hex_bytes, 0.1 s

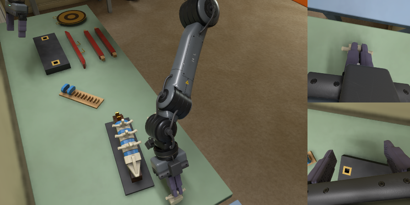R -606 599 1013, -22 91 -35, -76 7 65, 94. L 70 732 343, 23 86 -45, -89 0 -46, 7. Base. Camera 809, 0 72 69, 100 0 0

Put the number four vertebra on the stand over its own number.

8008008008008008000008647D877F800800800FEC800800800
